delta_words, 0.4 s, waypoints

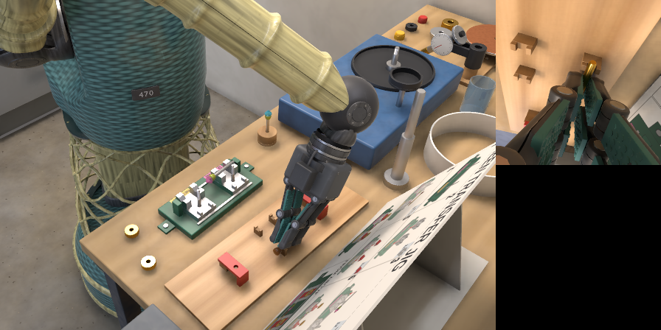R 71 651 530, -35 87 -35, 70 0 -71, 5. Camera 697, 1 68 73, 100 -1 0

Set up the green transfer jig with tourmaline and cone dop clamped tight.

R up 7 close 5
